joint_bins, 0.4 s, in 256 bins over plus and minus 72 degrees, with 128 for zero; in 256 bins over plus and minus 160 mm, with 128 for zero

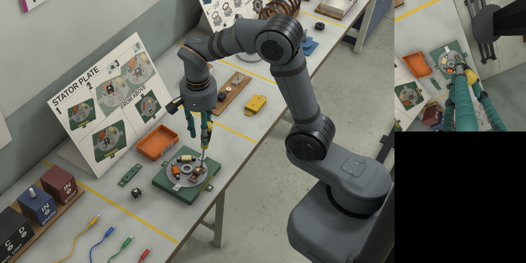R joints -3 -13 17 110 -19 66 60, 511 86 203, -6 -3 -100, -88 -48 7, 38. Torso joints 770. Base. Camera -126 826 1274, 45 -51 -73, -74 -67 1

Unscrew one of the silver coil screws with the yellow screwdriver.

135 113 126 131 124 124 57 43 128 128 128 128
